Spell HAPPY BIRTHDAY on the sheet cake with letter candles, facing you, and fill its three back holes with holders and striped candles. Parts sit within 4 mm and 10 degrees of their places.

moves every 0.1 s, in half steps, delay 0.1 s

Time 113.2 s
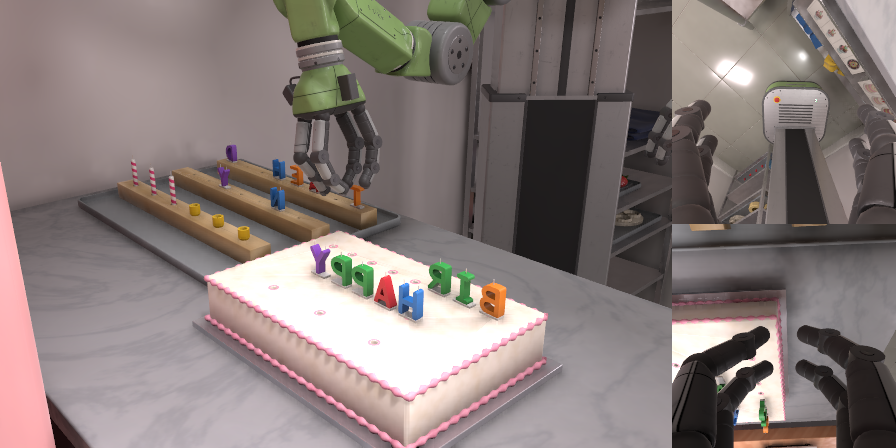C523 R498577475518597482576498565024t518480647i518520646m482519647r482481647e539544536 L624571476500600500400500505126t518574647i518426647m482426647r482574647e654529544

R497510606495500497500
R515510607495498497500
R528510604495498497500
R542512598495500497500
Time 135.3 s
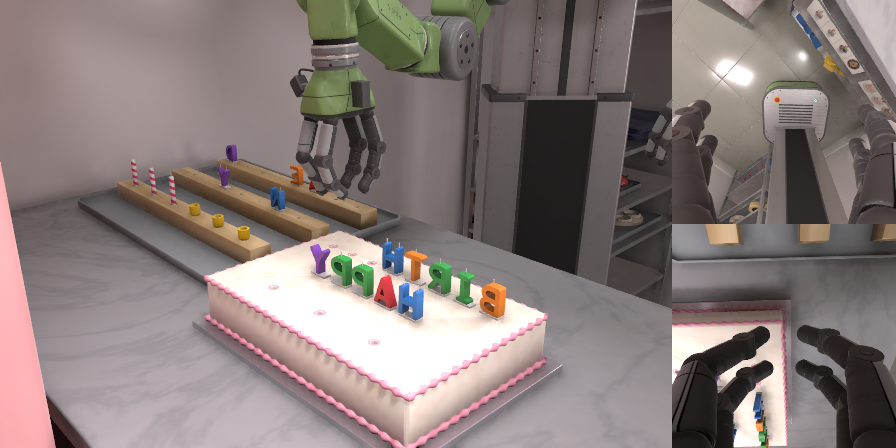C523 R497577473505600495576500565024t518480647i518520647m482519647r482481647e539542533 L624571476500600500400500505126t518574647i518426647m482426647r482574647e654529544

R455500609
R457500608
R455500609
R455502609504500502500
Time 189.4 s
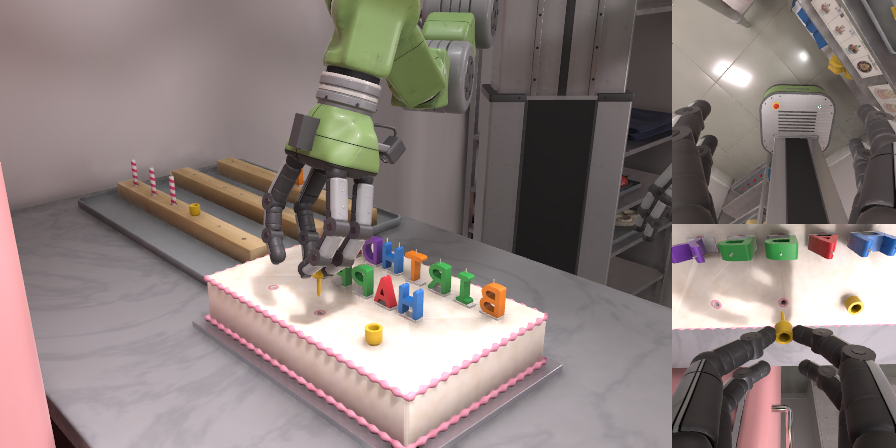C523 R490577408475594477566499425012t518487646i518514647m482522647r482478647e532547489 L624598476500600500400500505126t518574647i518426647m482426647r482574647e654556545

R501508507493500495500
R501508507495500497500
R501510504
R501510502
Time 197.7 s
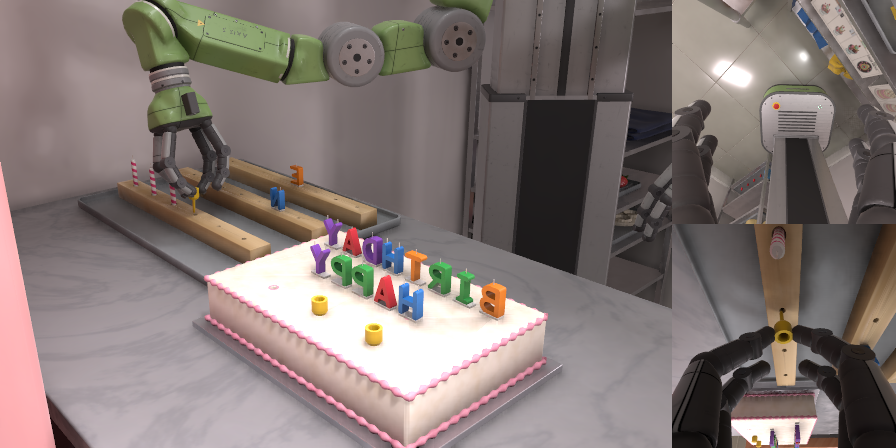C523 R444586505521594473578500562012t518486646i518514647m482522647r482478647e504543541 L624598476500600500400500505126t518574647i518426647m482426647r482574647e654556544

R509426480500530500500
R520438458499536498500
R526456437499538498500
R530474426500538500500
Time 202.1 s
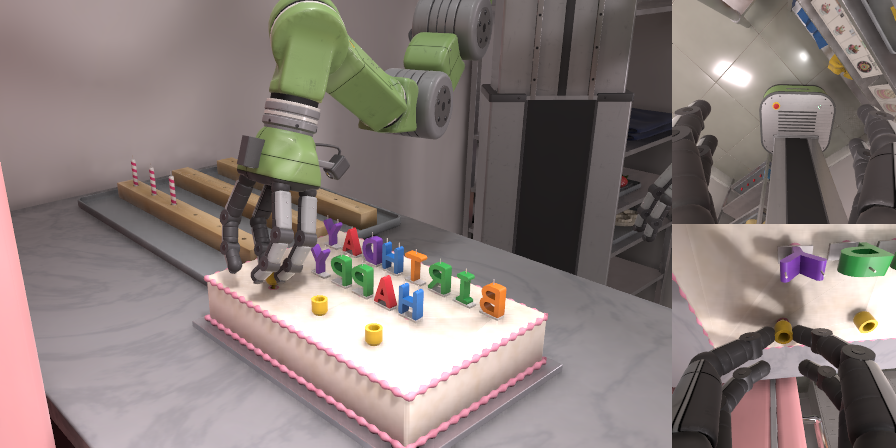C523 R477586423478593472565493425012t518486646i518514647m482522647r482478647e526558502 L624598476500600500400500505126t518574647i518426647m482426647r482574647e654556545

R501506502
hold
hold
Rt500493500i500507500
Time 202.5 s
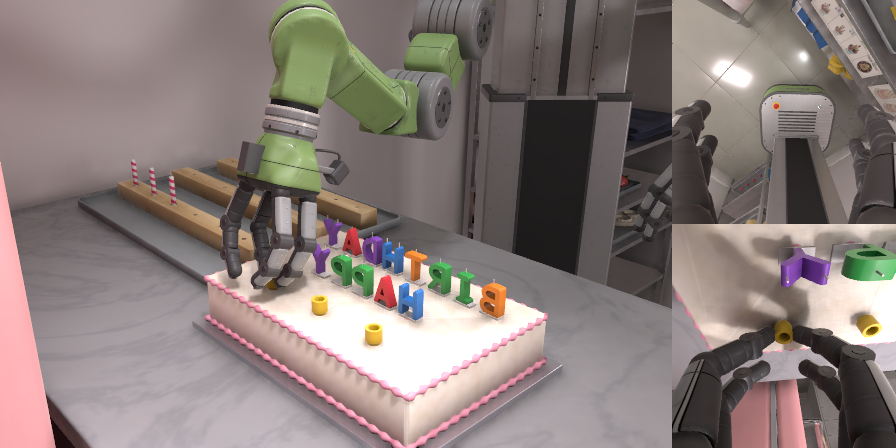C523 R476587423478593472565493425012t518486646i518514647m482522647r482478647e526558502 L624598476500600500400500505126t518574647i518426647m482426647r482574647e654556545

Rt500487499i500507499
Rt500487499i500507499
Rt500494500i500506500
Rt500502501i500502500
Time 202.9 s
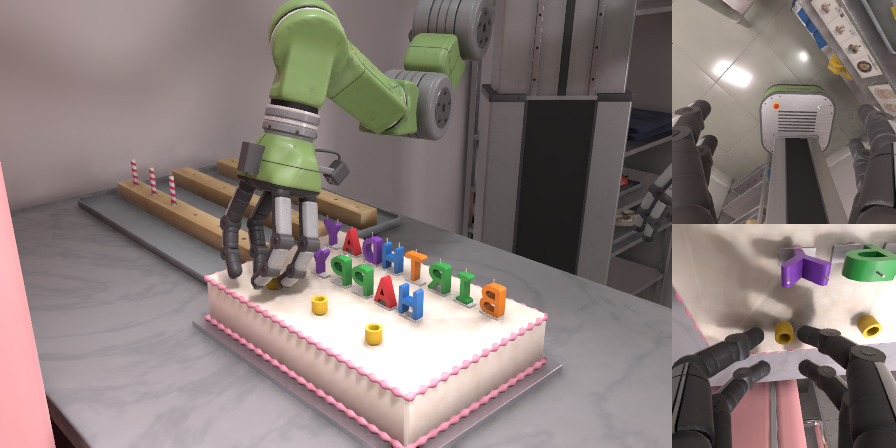C523 R476587423478593472565493425032t518473645i518521646m482522647r482478647e526558502 L624598476500600500400500505126t518574647i518426647m482426647r482574647e654556545

Rt500505501
Ri500499500
hold
hold
hold
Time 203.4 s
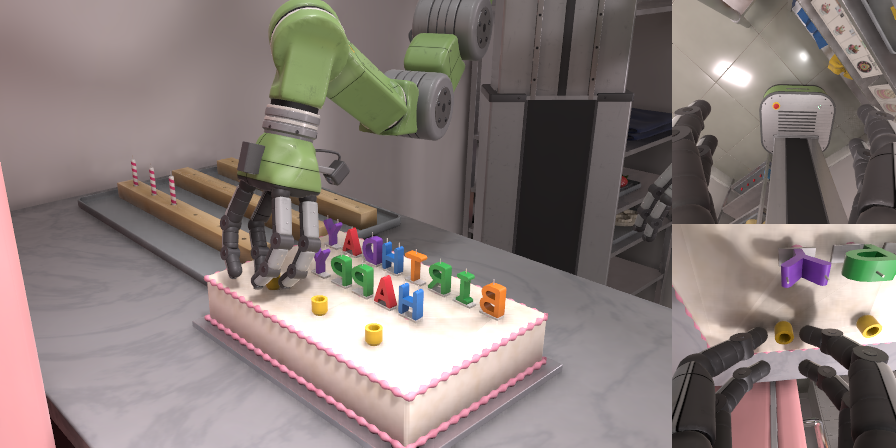C523 R476587423478593472565493425027t518478646i518522646m482522647r482478647e526558502 L624598476500600500400500505126t518574647i518426647m482426647r482574647e654556545

R503466503500498500500
R501440507500494500500
R489438530500480500500
R475458557503468500500
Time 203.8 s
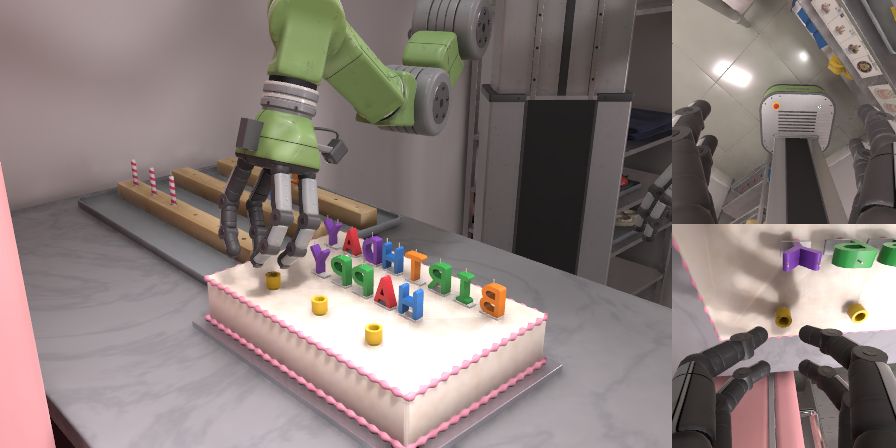C523 R476579425480593470570493429027t518478646i518521646m482522647r482478647e524556502 L624598476500600500400500505126t518574647i518426647m482426647r482574647e654556545

R465476578501462502500
R462492586501460502500
R462500586503458500500
R462498586503460500500
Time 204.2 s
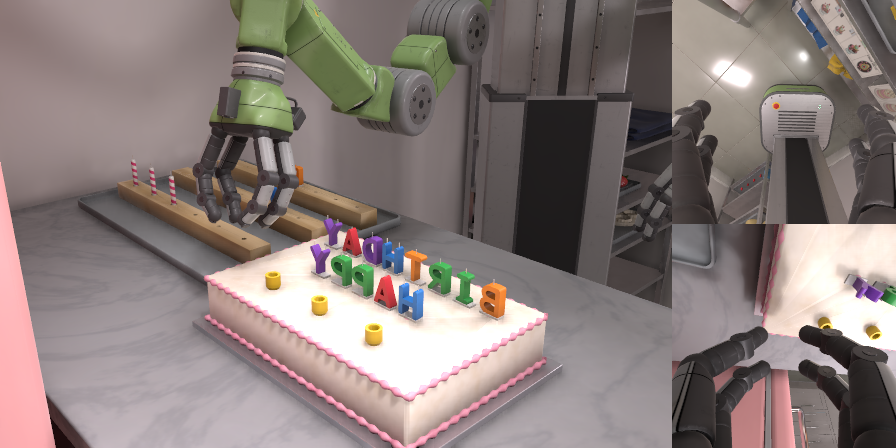C523 R468576442488593467588494452027t518478646i518521646m482522647r482478647e519558511 L624598476500600500400500505126t518574647i518426647m482426647r482574647e654556545

R463498587501460502500
R463500587501460502500
R463500587501460502500
R463500587501460502500
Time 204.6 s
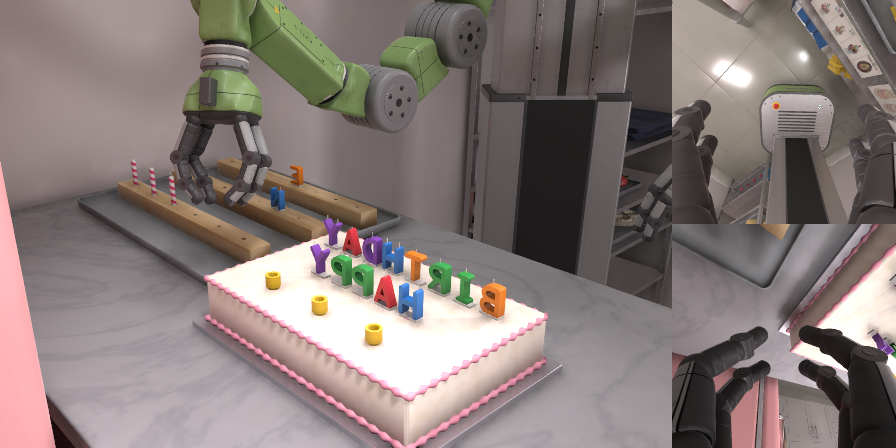C523 R459576460497593465598495480027t518478646i518521646m482522647r482478647e513559521 L624598476500600500400500505126t518574647i518426647m482426647r482574647e654556544

R463502587503460503500
R463502587503460503500
R463502587501460502500
R464504589501460502500
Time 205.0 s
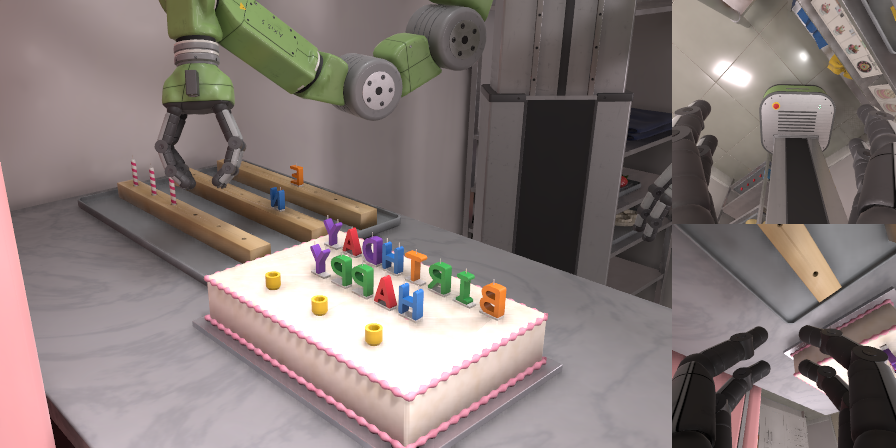C523 R451577478506594466600497509027t518478646i518521646m482522647r482478647e508554530 L624598476500600500400500505126t518574647i518426647m482426647r482574647e654556544

R464504589500460503500
R464506589500460503500
R464506589500460503500
R463506590500460503500
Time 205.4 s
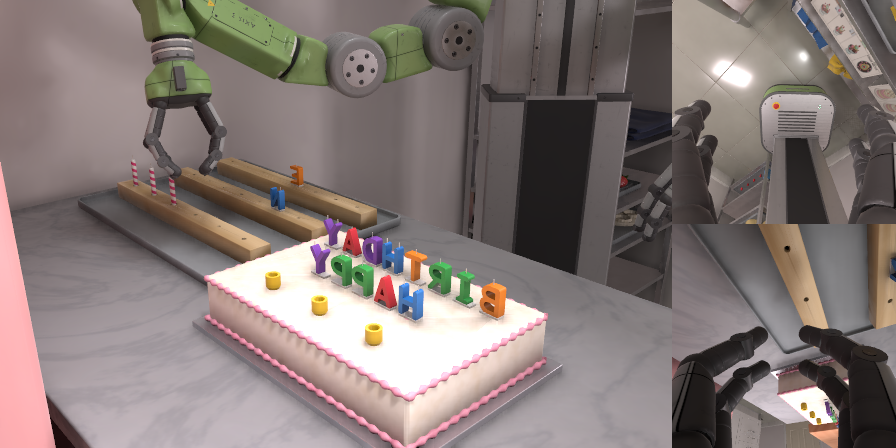C523 R443578497515594468593498538027t518478646i518521646m482522647r482478647e503546538 L624598476500600500400500505126t518574647i518426647m482426647r482574647e654556544

R463508590501460504500
R465508586501462504500
R472512573500470503500
R479514553501478502500
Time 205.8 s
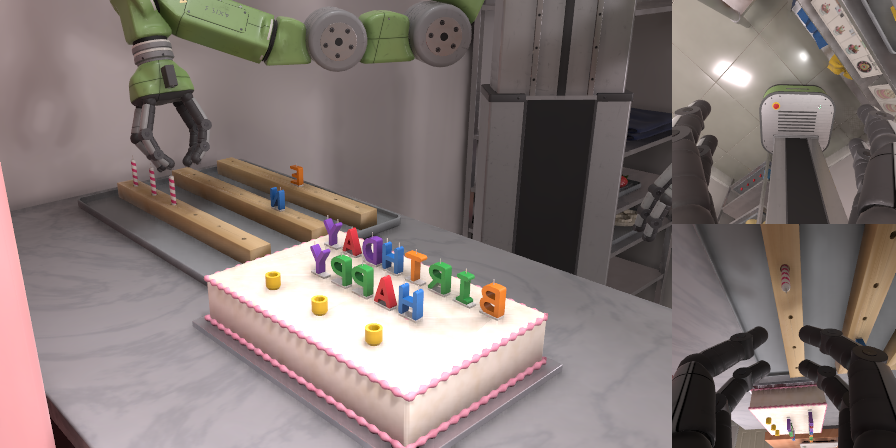C523 R435581515521594472579500561027t518478646i518521646m482522647r482478647e496537544 L624598476500600500400500505126t518574647i518426647m482426647r482574647e654556544

R491512530501488502500
hold
hold
hold
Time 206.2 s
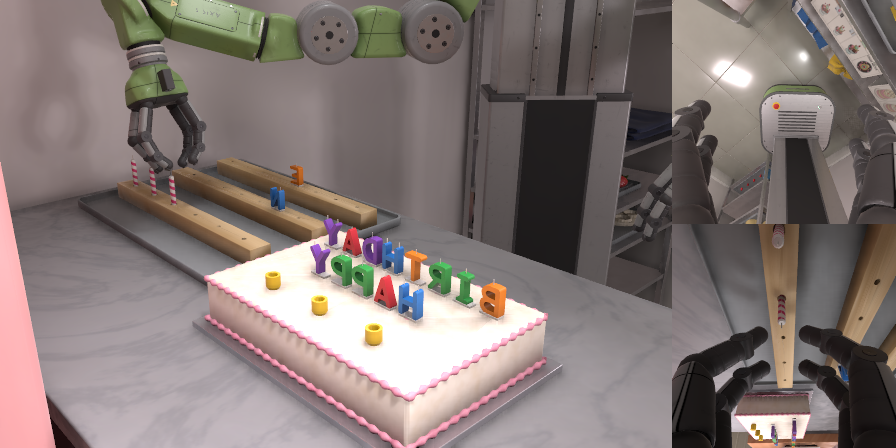C523 R434582518522594474576500565027t518478646i518521646m482522647r482478647e495537546 L624598476500600500400500505126t518574647i518426647m482426647r482574647e654556544

hold
hold
R501514502
R501532502
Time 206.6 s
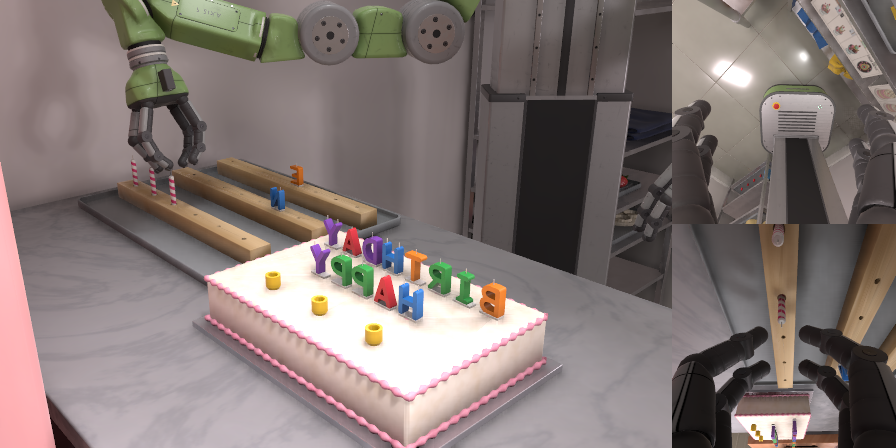C523 R434584518522594474576500565027t518478646i518521646m482522647r482478647e495537545 L624598476500600500400500505126t518574647i518426647m482426647r482574647e654556544

R501540502
R501538502
R501536502
R503532500
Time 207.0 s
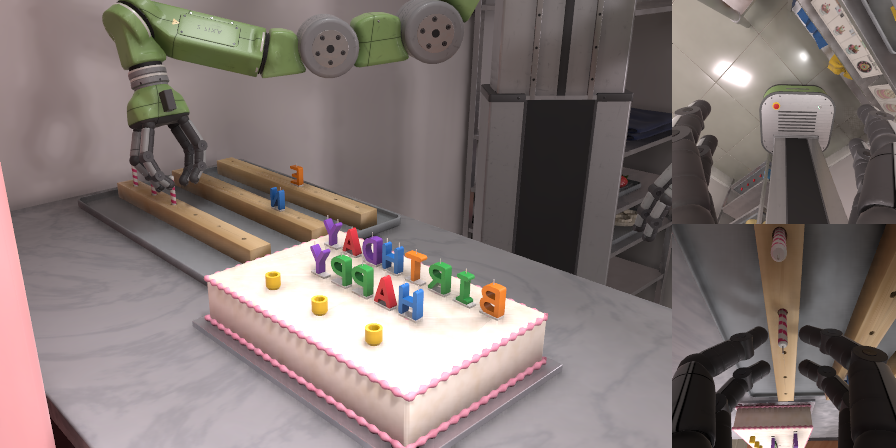C523 R433592518523594474576500565027t518478646i518521646m482522647r482478647e495543545 L624598476500600500400500505126t518574647i518426647m482426647r482574647e654556544

R503518500
hold
hold
hold
Rt500512500i500493501
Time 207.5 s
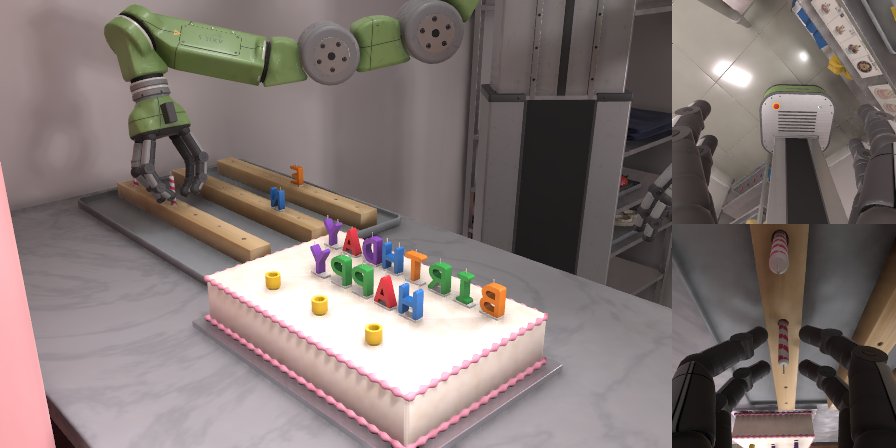C523 R433595518522594474576500565027t518478646i518521646m482522647r482478647e495545545 L624598476500600500400500505126t518574647i518426647m482426647r482574647e654556544

hold
Rt500509500i500493501
Ri500492499
Ri500494499
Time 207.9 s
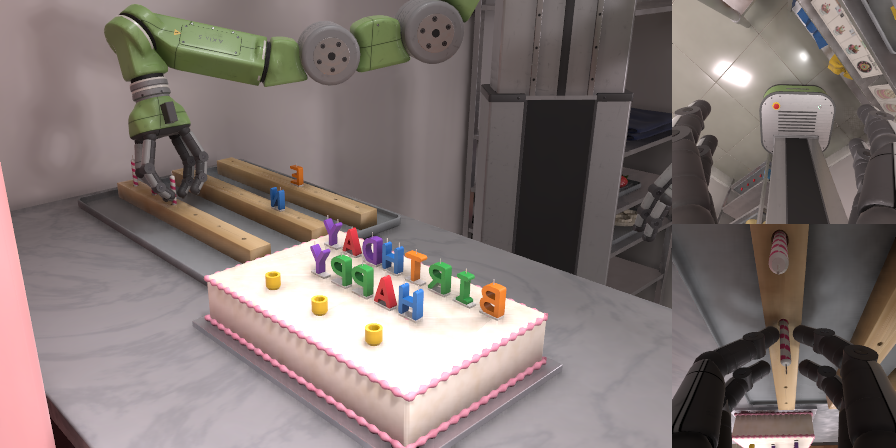C523 R433595518522594474576500565009t518490646i518515647m482522647r482478647e495545545 L624598476500600500400500505126t518574647i518426647m482426647r482574647e654556544

hold
Rt500501500i500496499
Rt500502500i500495499
Rt500503500i500494499
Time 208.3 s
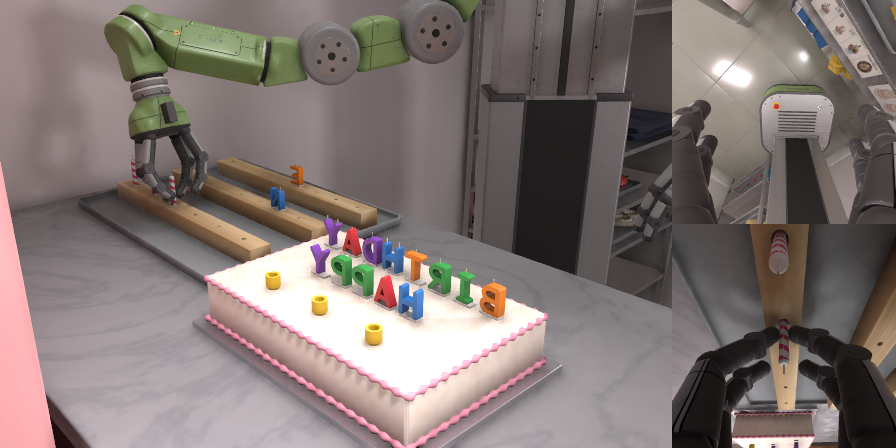C523 R433595518522594474576500565006t518489647i518511647m482522647r482478647e495545545 L624598476500600500400500505126t518574647i518426647m482426647r482574647e654556544

Rt500504499i500493498
R503498503t500505499
Rt500506498i500493497
hold
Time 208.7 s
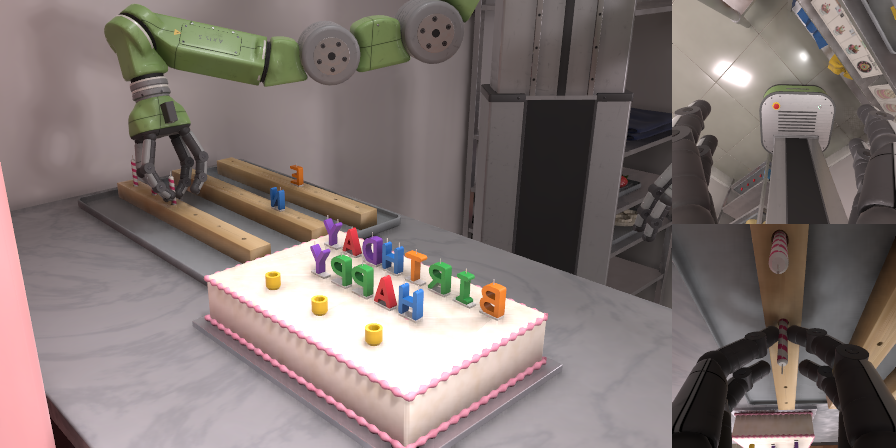C523 R433595518522594474576500565004t518490648i518510647m482522647r482478647e495545545 L624598476500600500400500505126t518574647i518426647m482426647r482574647e654556544

R501492502
R501484502
R501476502
R504470502
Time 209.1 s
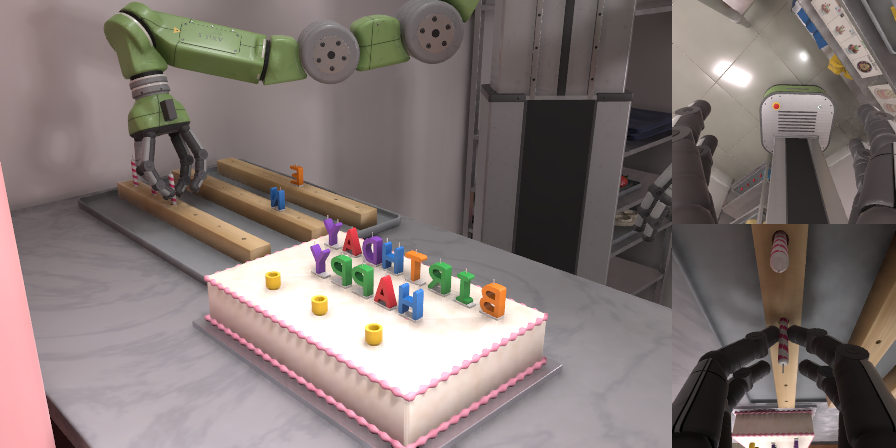C523 R433593518522594474576500565004t518490647i518510647m482522647r482478647e495543545 L624598476500600500400500505126t518574647i518426647m482426647r482574647e654556544

R504464502
R503456500500502500500
R503436497500510500500
R507418489500518500500
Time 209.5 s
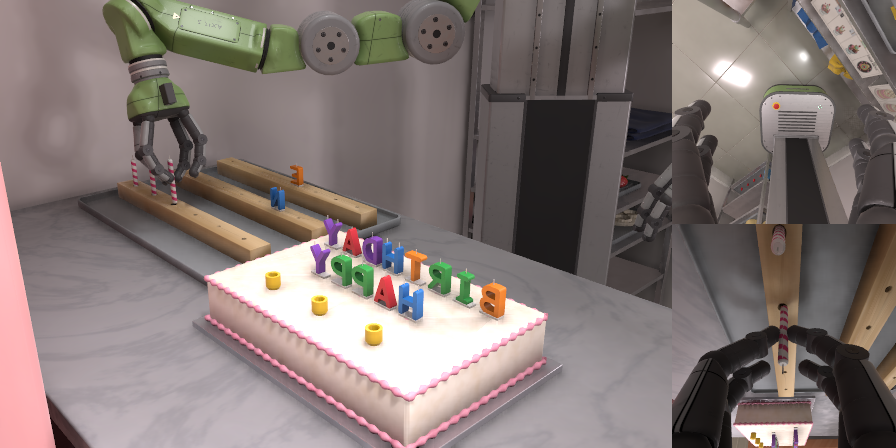C523 R433585518522594474577500564004t518490647i518510647m482522647r482478647e495538545 L624598476500600500400500505126t518574647i518426647m482426647r482574647e654556544

R524428463500526500500
R539452431499530498500
R551470411499530498500
R553480404499530498500
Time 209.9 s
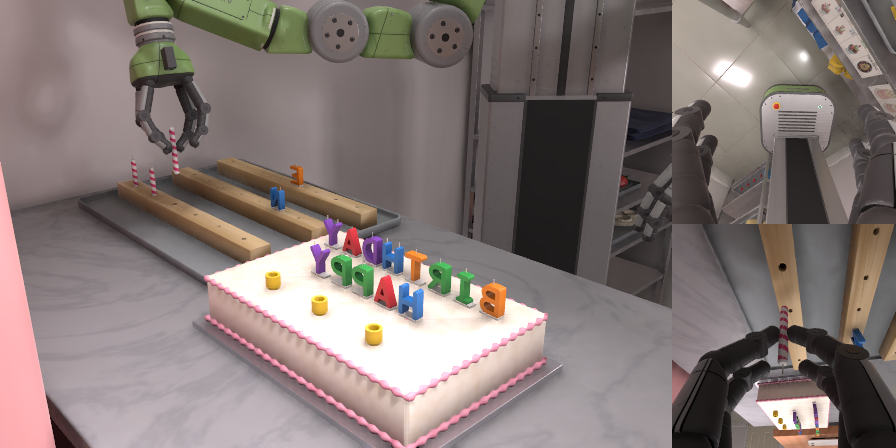C523 R439572508516594470588501548004t518490647i518510647m482522647r482478647e502537541 L624598476500600500400500505126t518574647i518426647m482426647r482574647e654556544

R553486404499530498500
R553486407499532498500
R554486409499532498500
R555486406499530498500
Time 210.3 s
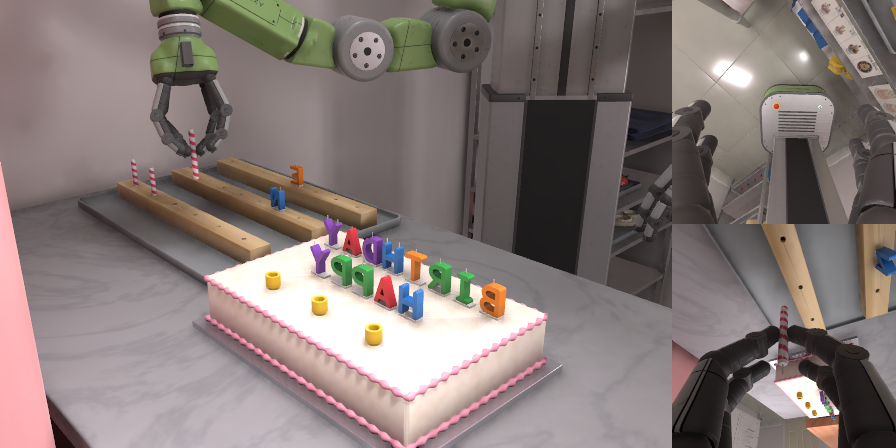C523 R450569487508594467597501526004t518490647i518510647m482522647r482478647e509545533 L624598476500600500400500505126t518574647i518426647m482426647r482574647e654556544

R555488406499530498500
R555492406500532500500
R555494406500532500500
R555494406499532498500
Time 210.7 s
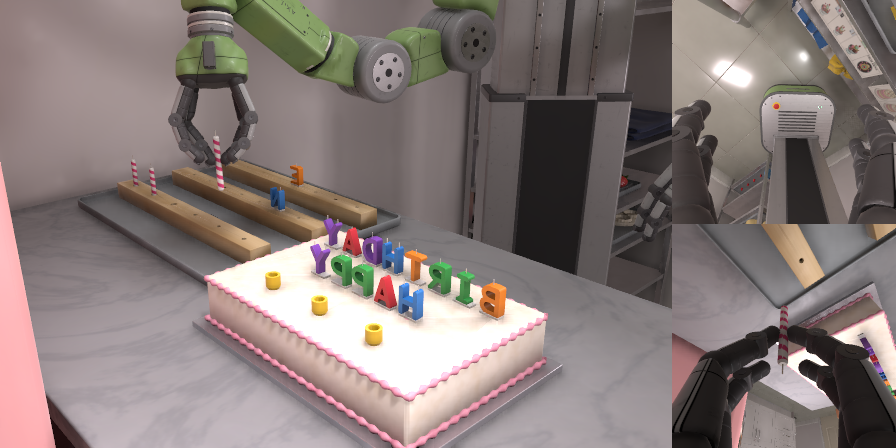C523 R461567466501594466600500503004t518490647i518510647m482522647r482478647e514551523 L624598476500600500400500505126t518574647i518426647m482426647r482574647e654556544

R555494406497532500500
R555496406498532501500
R556498407500532500500
R556498407499532498500
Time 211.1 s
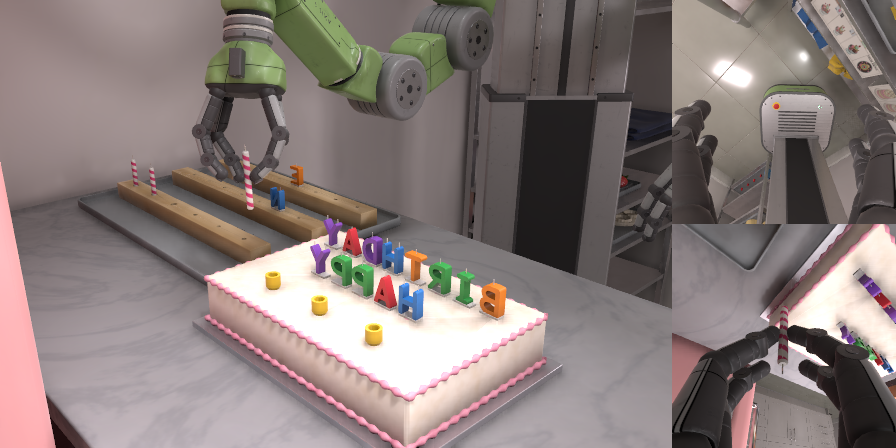C523 R473567446493594467598500479004t518490647i518510647m482522647r482478647e520553511 L624598476500600500400500505126t518574647i518426647m482426647r482574647e654556544

R555496406497532500500
R555496406498532501500
R557496406498532501500
R556496407498532501500
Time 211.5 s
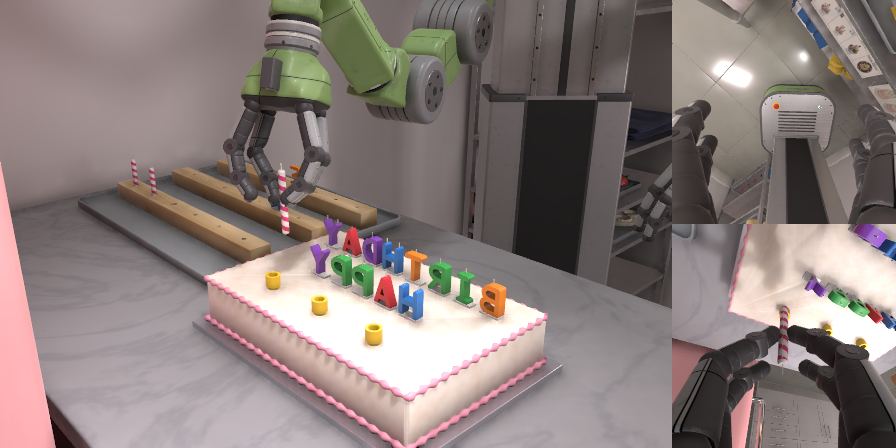C523 R484567425486594470590500457004t518490647i518510647m482522647r482478647e526550498 L624598476500600500400500505126t518574647i518426647m482426647r482574647e654556545

R556498407498534501500
R556498407498534501500
R556500407497532500500
R554504414497530500500
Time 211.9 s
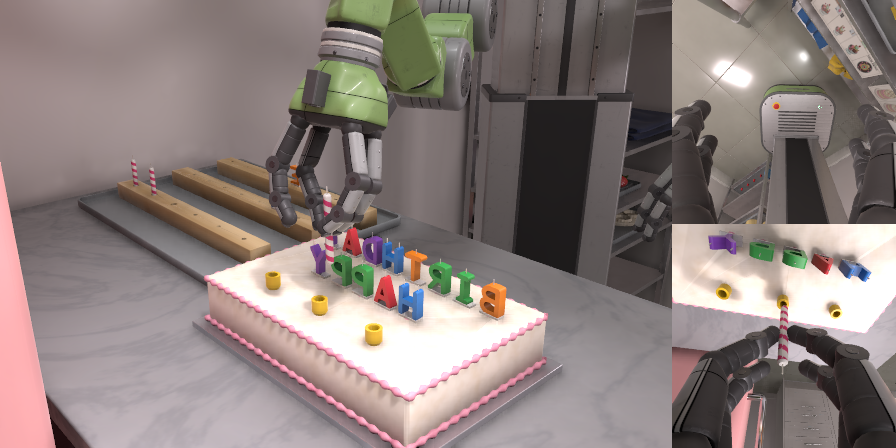C523 R496567405478594475577501436004t518490647i518510647m482522647r482478647e534540485 L624598476500600500400500505126t518574647i518426647m482426647r482574647e654556545

R543520439498524501500
R529532466498518501500
R512524490
R503508500497502500500
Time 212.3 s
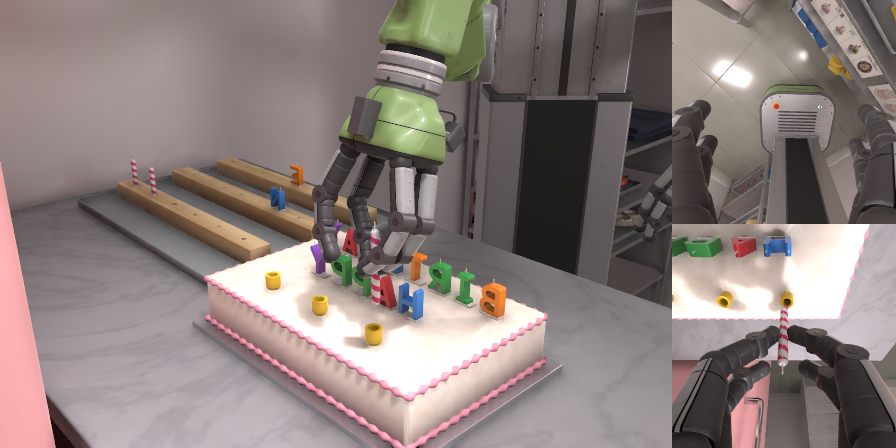C523 R504572393474594479566501424004t518490647i518510647m482522647r482478647e538533479 L625598476500600500400500505126t518574647i518426647m482426647r482574647e654556545

R499500506
hold
hold
hold
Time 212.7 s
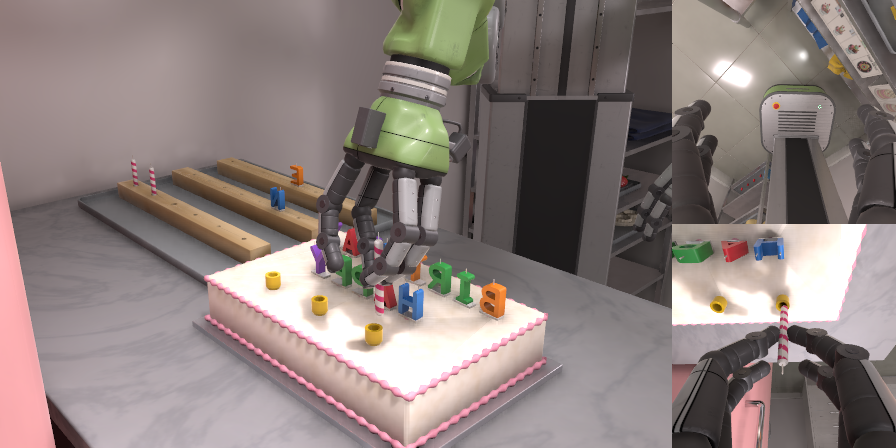C523 R504572393474594478566500424004t518490647i518510647m482522647r482478647e538534480 L624598476500600500400500505126t518574647i518426647m482426647r482574647e654556545

R498502501501500502500
R496504498503500503500
R496506498504500505500
R497508500
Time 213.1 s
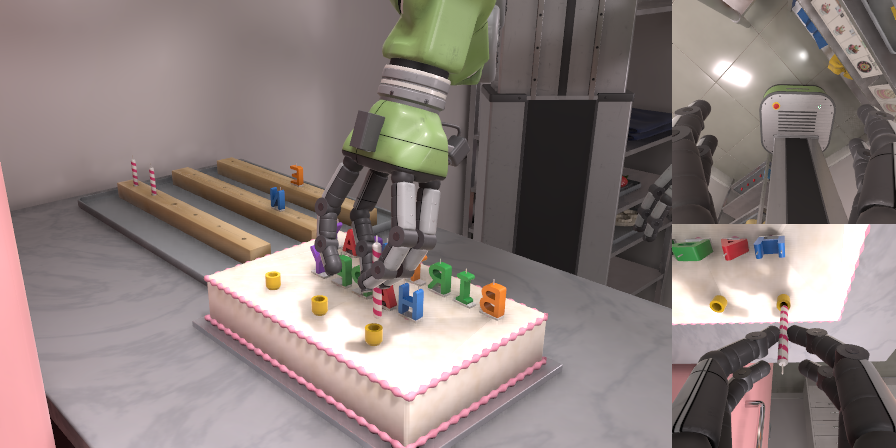C523 R503573393473594479565502424004t518490647i518510647m482522647r482478647e538533479 L624598476500600500400500505126t518574647i518426647m482426647r482574647e654556545

R501510502
R501508502
R503508503
R501508504
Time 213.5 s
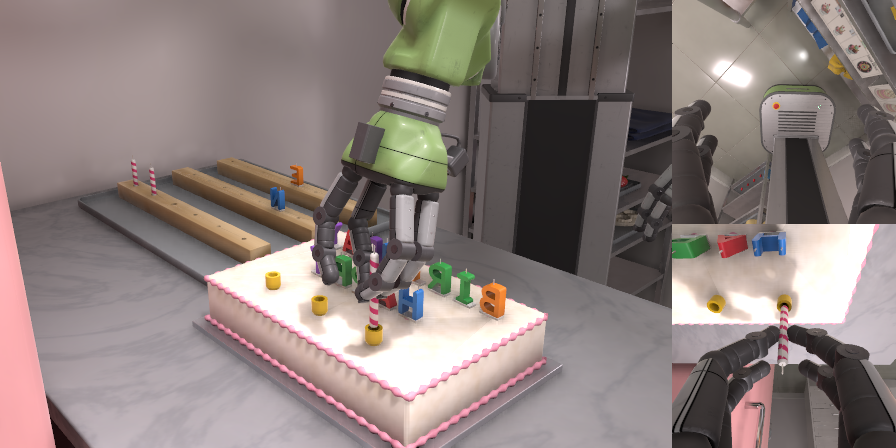C523 R503576392472594480565503424004t518490647i518510647m482522647r482478647e538533479 L624598476500600500400500505126t518574647i518426647m482426647r482574647e654556545

R501510504
R501510502
R503510503
R503506503
